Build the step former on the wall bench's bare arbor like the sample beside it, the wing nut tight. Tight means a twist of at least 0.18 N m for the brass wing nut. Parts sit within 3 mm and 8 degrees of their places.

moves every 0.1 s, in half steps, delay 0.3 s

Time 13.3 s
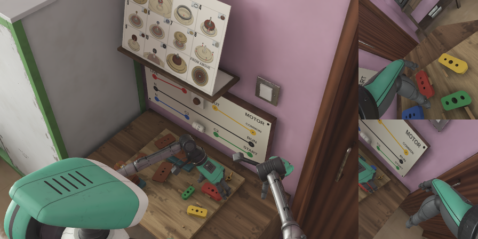C546 R571778449500600499547501588096t515488623i521606624m504606625r487607622l472604602e562719343 L529831482508599509419501559096t515512623i524394624m506394626r490460566l479461559e432793461

L498508501
hold
hold
hold
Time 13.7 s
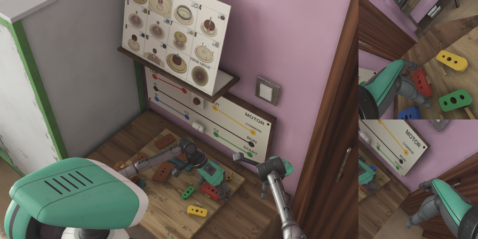C546 R571778449500600499547501588096t515488623i521606624m504606625r487607622l472604602e562719343 L530835482508599509420501560096t515512623i524394624m506394626r490460566l479461559e433794461

Lt500493501i500505501m500505500
hold
Lt500493501i500505501
Li500506500m500504500
Lm500504500
Li500504500m500504500
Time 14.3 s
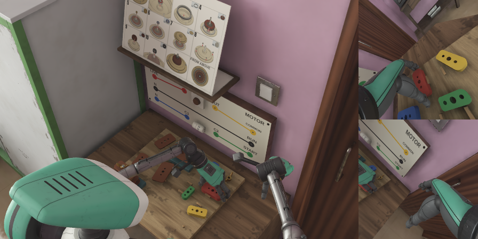C546 R571778449500600499547501588096t515488623i521606624m504606625r487607622l472604602e562719343 L530835482508599509420501560092t515506624i524399625m506398626r490460566l479461559e433794461

Lt500503500i500498500m500505500
Lm500505500
Lt500504499m500505500
Lm500505500
